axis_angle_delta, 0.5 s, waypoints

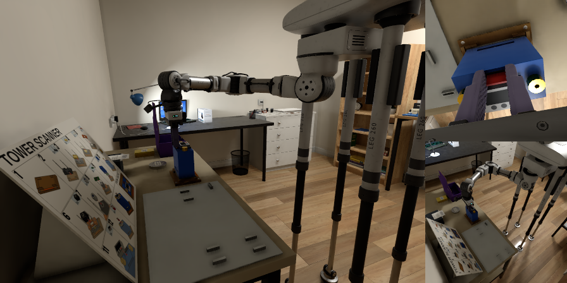R 714 -175 962, -1 0 -100, -4 -100 0, 23. Base. Camera 862 607 1160, -34 -91 -24, -93 36 -3

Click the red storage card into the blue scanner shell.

position: 0.0 0.0 -0.4; rotation: 0.19 0.20 -0.96 0.6; gripper: 3.7
base: 0.0 0.0 0.0
